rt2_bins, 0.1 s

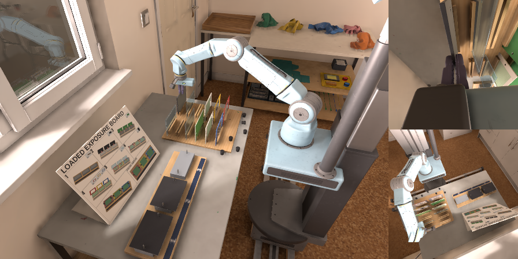R 709 -160 874, 2 1 -100, -100 -8 -2, 5. Base. Camera 238 1016 1665, 24 -72 -65, -95 -31 -1

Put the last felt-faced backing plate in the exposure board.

0 128 128 147 130 118 149 255 128 128 128
